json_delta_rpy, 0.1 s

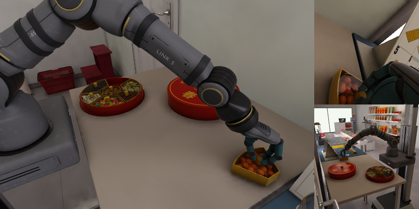R 555 -336 892, 4 -4 -100, 70 -71 5, 7, tips 13 29 104, 18 49 105, 3 48 105. Base. Camera 215 -508 1254, 36 76 -54, 89 -46 -5

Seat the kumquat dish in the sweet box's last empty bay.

{"arm": {"position": {"x": -1.1, "y": 5.7, "z": 15.7}, "rotation": {"roll": 0.1, "pitch": 0.1, "yaw": -0.5}, "grip": 0.00}}
